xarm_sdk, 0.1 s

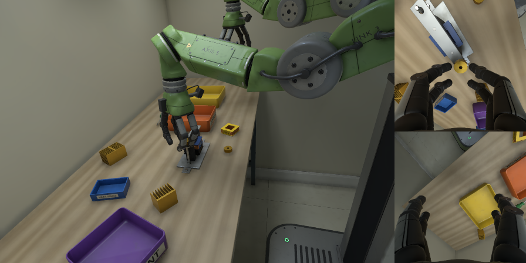R 408 -431 229, 0 0 -100, 55 84 0, 126, tips 18 -74 147, 18 74 147, -18 74 147, -18 -74 147. L 469 109 94, 4 6 -100, -83 55 0, 32, tips 19 24 147, 18 -24 147, -18 -24 146, -18 23 146. Base. Camera 212 621 435, 32 -81 -49, -95 -31 -11
right.set_servo_cartesian([408.2, -430.8, 228.9, 180.0, -0.2, 146.9])
right.set_gripper_position(850)
right.move_thumb(18.4, -73.8, 146.7)
right.move_index(18.4, 73.7, 146.7)
right.move_middle(-18.4, 73.7, 146.7)
right.move_ring(-18.4, -73.7, 146.7)
left.set_servo_cartesian([468.8, 108.7, 94.3, -179.8, 4.0, -123.4])
left.set_gripper_position(213)
left.move_thumb(18.8, 23.7, 146.9)
left.move_index(18.4, -23.9, 147.0)
left.move_middle(-18.4, -23.8, 146.5)
left.move_ring(-18.4, 23.4, 146.5)
base.move(0.0, 0.0, 0.0)

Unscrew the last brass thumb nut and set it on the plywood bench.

right.set_servo_cartesian([407.8, -430.8, 229.0, 179.9, -0.2, 146.9])
right.move_middle(-18.4, 73.6, 146.7)
left.set_servo_cartesian([474.3, 102.7, 94.4, -179.9, 4.0, -151.9])
left.set_gripper_position(214)
left.move_index(18.4, -23.8, 147.1)
left.move_middle(-18.4, -23.5, 146.9)
left.move_ring(-18.4, 23.4, 146.6)
base.move(-0.1, 0.1, 0.0)
